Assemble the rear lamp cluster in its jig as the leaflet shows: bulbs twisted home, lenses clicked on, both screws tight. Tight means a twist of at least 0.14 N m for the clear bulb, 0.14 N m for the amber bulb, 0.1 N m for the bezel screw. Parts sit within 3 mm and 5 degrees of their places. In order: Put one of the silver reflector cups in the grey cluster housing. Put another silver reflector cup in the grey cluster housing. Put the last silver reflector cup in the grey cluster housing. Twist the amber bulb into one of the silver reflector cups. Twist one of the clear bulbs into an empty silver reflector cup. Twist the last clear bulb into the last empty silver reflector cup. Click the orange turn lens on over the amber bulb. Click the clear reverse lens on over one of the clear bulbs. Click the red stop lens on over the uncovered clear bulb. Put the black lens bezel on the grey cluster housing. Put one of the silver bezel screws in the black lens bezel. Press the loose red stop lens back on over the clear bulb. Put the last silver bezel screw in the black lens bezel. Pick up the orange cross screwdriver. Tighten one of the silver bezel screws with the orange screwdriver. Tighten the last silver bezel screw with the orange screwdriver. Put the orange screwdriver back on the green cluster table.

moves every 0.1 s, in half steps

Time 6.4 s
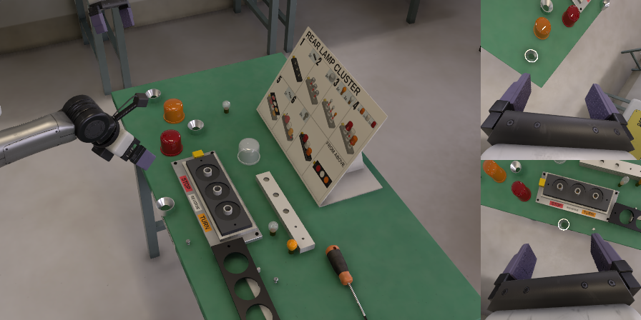C544 R436730491538585536574496433094e351685430 L408729615526583450442472423094e354730697

hold
B500498500
B500492500
B500484500
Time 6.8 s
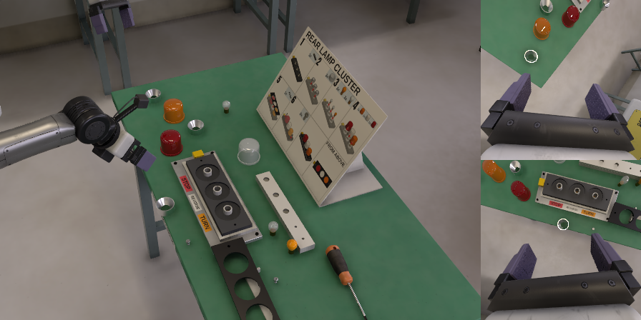C544 R437731490538585537574496433094e351685428 L408729614526583450442472423094e355730696

B500475501
B500466501
B500459501
B499453501
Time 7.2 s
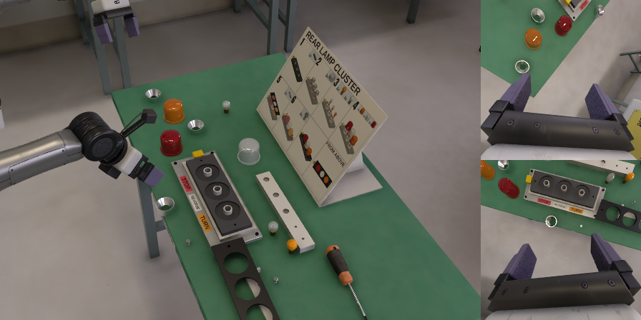C544 R443730476538585537574496433094e357685416 L414729600526583450442472423094e359730684

B499447502
B500441502
B500436502
B499433501
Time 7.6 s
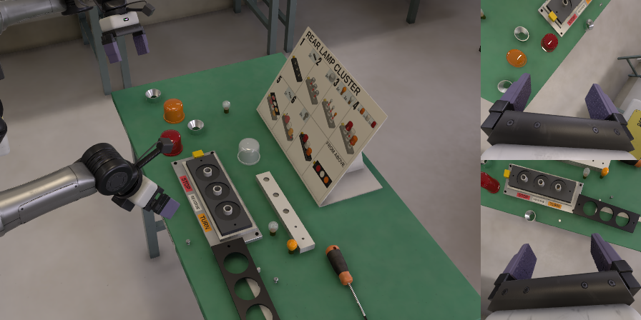C544 R454730453538585537574496433094e367685394 L424729577527583450443472423094e368730661

B499430501
B499428502
B499427502
B499427502
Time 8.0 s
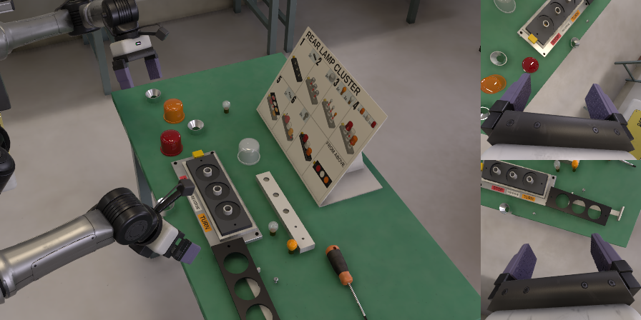C544 R466730426538585537575496434094e379685366 L435729549527583450443472423094e379730634

B499429502
B499431502
B499434502
B498437502
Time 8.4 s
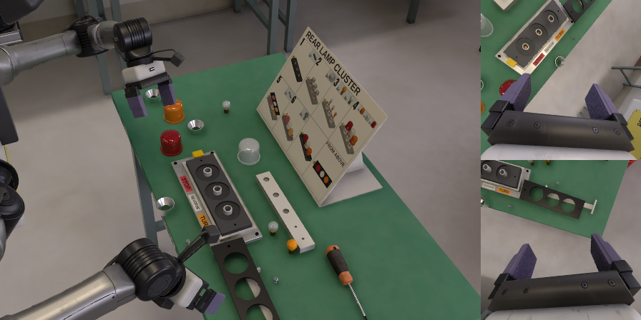C544 R478730400538585537575496434094e391685340 L446729523527583451444472422094e390730607

B498443501
B499448501
B499455501
B499462501
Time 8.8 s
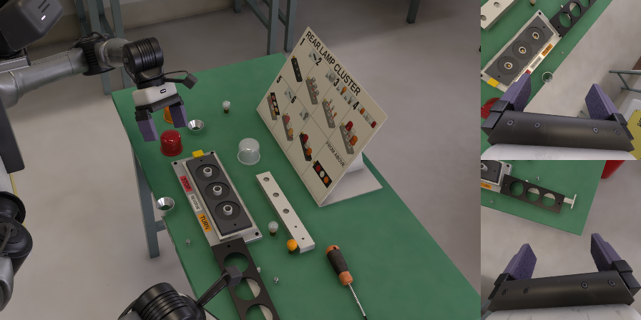C544 R486730380537585537575496434094e400685319 L454729504527583451444472422094e398730586

B499469501
B499477501
B500485500
hold
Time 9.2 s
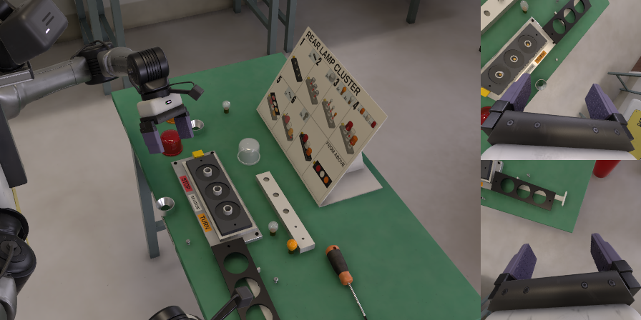C544 R489730372537585537575496434094e405685309 L458729496527583451444472422094e402730577

hold
hold
hold
hold
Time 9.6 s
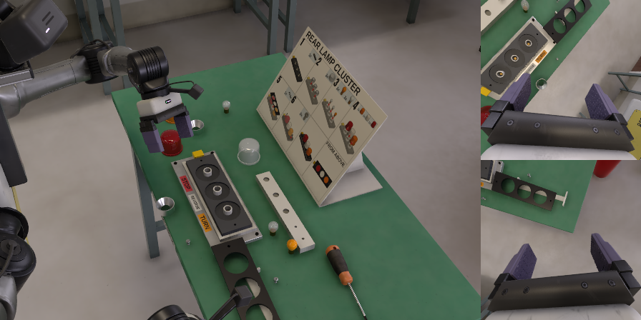C544 R489730373537585537575496434094e405685309 L457729496527583451444472422094e402730577

hold
hold
hold
R507502519502502499500 L495506519501492497500
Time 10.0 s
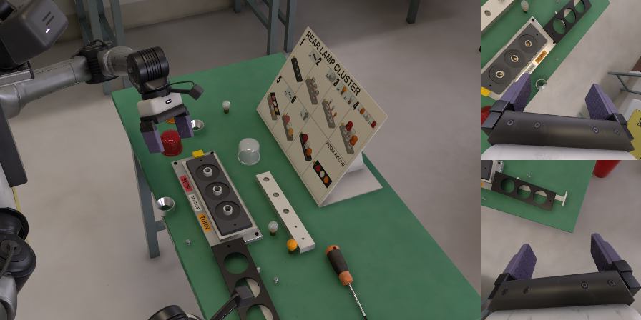C544 R489730373537585537575496434094e405685309 L457729496528583451444472422094e402730576

R516502541505504496500 L491510542504482494500
R523504571507506495500 L483518568507472491500
R529506587508510493500 L480522587509464490500
R532508595510510492500 L478524594510460488500
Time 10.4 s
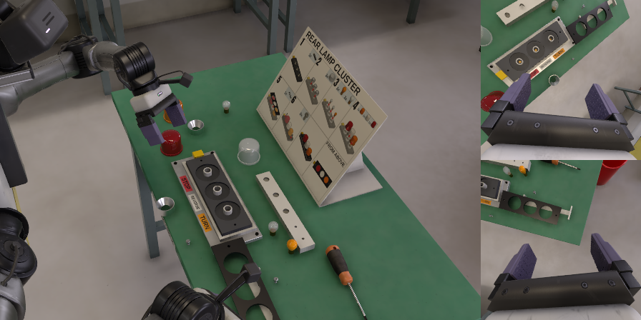C544 R495731388543581539571496430094e416690310 L454733512543583463461480410094e390731584

R532506595512510491500 L477524597510460488500
R532506595512510491500 L475524595510460488500
R532506595510510492500 L475524595510458488500
R535504596510510492500 L475524597510458488500
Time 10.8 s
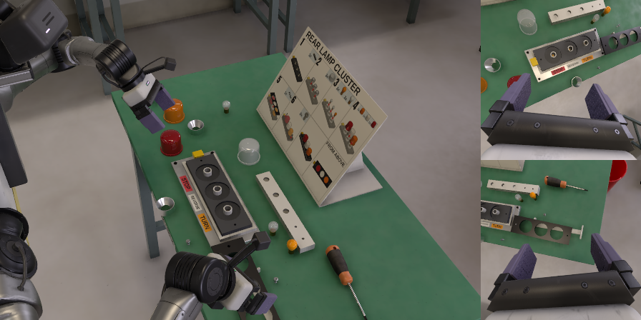C544 R501733408550575542566498425094e437710316 L449738532559580485489489401094e371732593

R534504594510510492500e598608570 L475524597510458488500
R528504579509510495500 L475524597510458488500
R522504562507508495500 L475524595510460488500
R513504540505504496500 L473524596510460488500
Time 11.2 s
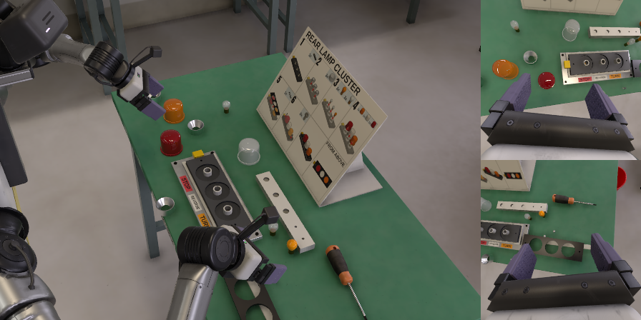C544 R507733424556570543561500421094e454728330 L443743552567574509518496402094e353732596

R507502525503502497500 L471522592510460488500
L476520578509466490500
R501500504 L484514560508476493500
L490508540504484494500
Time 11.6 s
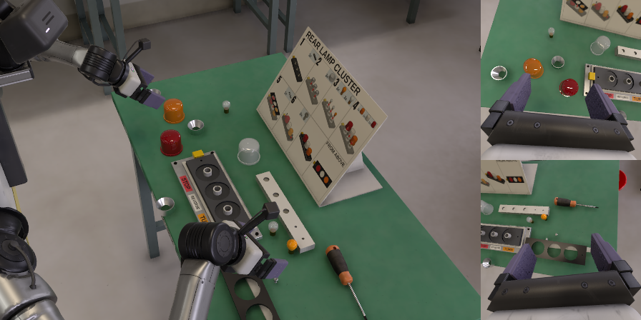C544 R508733426557569544560500420094e457730333 L439747568567568528539500408094e340730597

L494506524503490497500
L496504512
L498502505500498500500
hold
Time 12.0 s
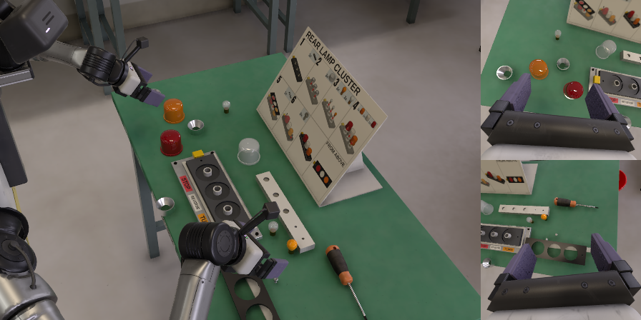C544 R508733426557569544561500420094e457730333 L438748570567567531542500409094e338730597

hold
hold
L494512517500500500497
L488524541500498500491
L479538568502498499500
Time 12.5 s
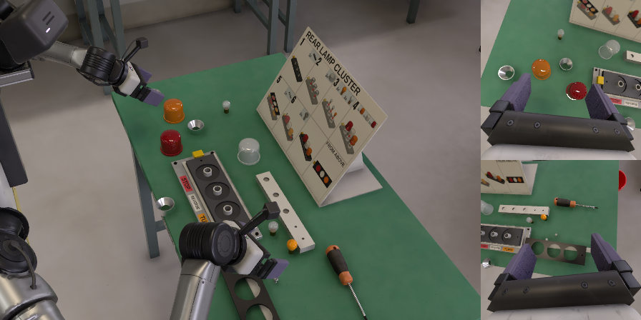C544 R508733426557569544561500420094e457730333 L437750574567567531543500410090e334729597

L473548585501498497489
L469552593
L469554593501498497494
L471554592502496499500
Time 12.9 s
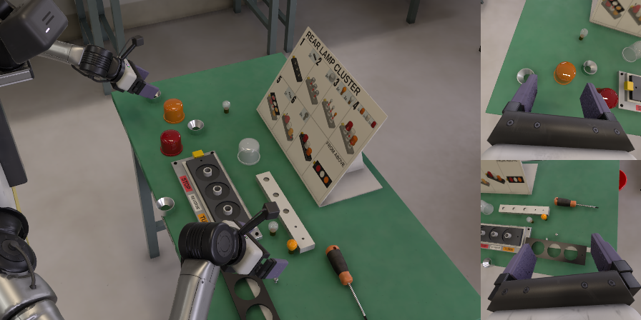C544 R508733426557569544561500420094e457730333 L431761593568566533544500410073e321722596

L472552590502496499497
L476542576
L480532559
L487522537
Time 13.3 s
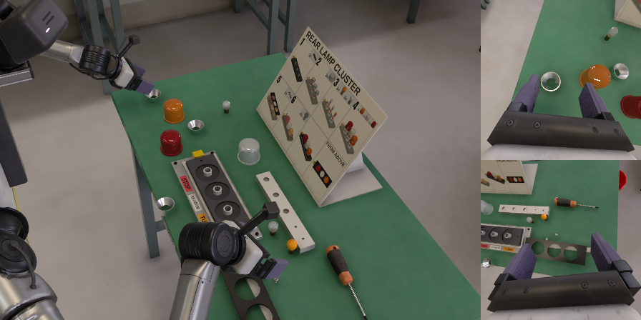C544 R508733426557569544561500420094e457730333 L426770609567566534545500411070e316719595

L493512522
L497506510
L500504504
hold
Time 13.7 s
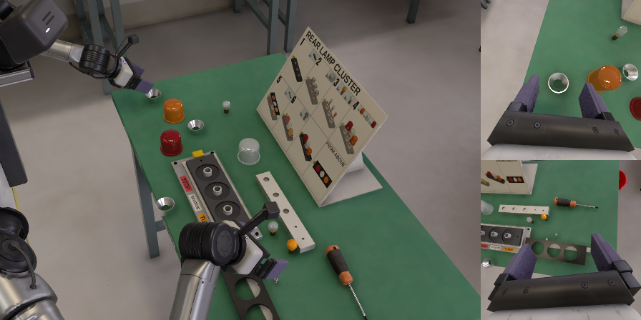C544 R508733426557569544561500420094e457730333 L425772612567566534545500411070e315718595

L500500500
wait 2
L508508503499498498500
L516518509499498498497
L526528511
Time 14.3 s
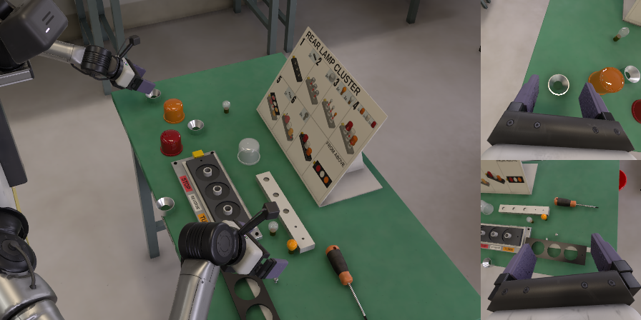C544 R508733426557569544561500420094e457730333 L426774613567565535546500411070e317720595

L529534515
L524538512e529528504
L516536509
L508528505502500499494
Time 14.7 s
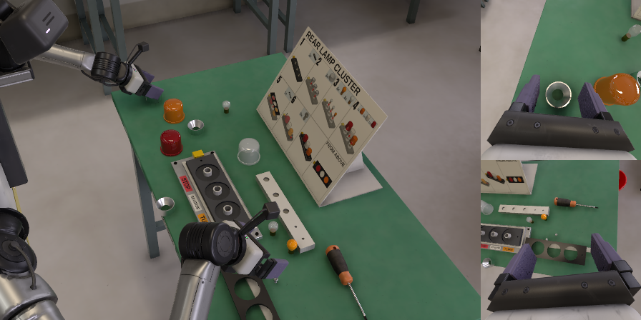C544 R508733426557569544561500420094e457731333 L432781616568565535546500411067e322727596

L501522502500500500500
L499514498
L500508500
hold
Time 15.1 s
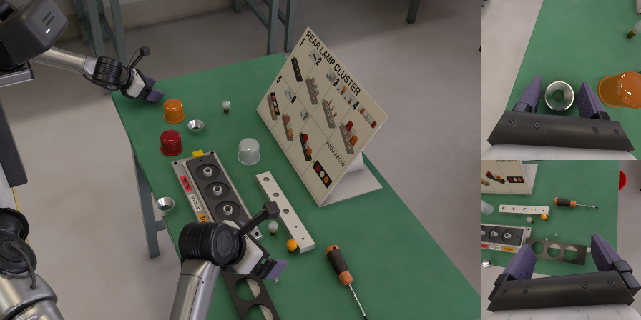C544 R508733426557569544561500420094e457731333 L432785616568565535546500411061e323728595

hold
L500500500500500500479
hold
hold
hold
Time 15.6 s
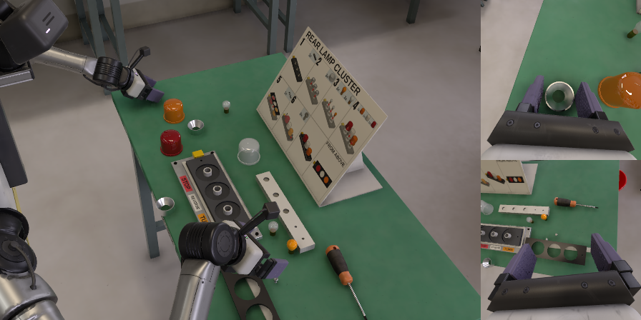C544 R508733426557569544561500420094e457731333 L432785616568565535546500411051e323728595

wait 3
L500500500500500500492
hold
hold
L500478500
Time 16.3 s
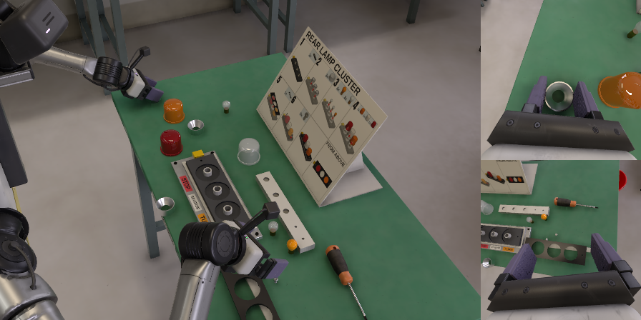C544 R508733426557569544561500420094e457731333 L432785616568565535546500411046e323728595

L499452498
L503422492500502500500
L511410479500504500500
L527424449500512500500
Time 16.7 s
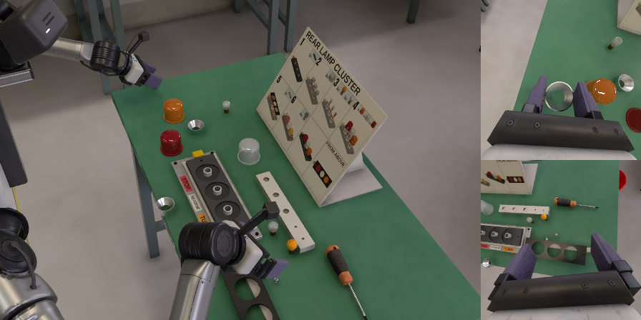C544 R508733426557569544561500420094e457731333 L433768613568565533544500410046e321723596

L541452418500518500500
L550478401500522500500
L550492397500524500500e545526504
L550498397500524500500
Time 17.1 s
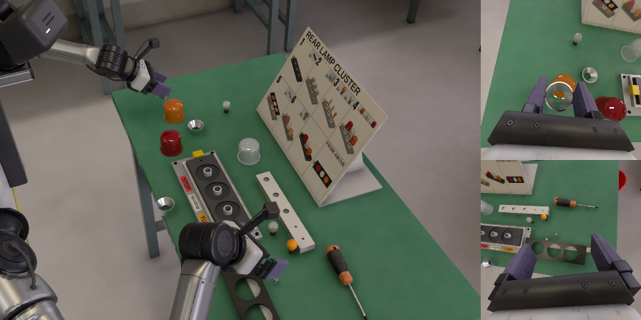C544 R508733426557569544561500420094e457731333 L443764592573565522529500404046e328727597

L550498397500524500500
L550502397500524500500
L550502397500524500500
L550500397500524500500e570534492
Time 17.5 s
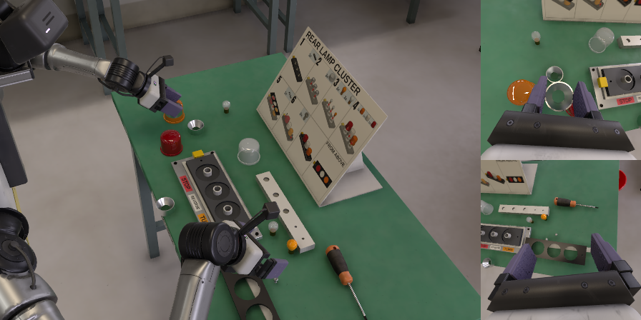C544 R508733426557570544561500420094e457730333 L454764570575565509512500401046e341736596

L550500397499524498500e575530488
L551500399499524498500
L549500398500524500500
L549500398500524500500
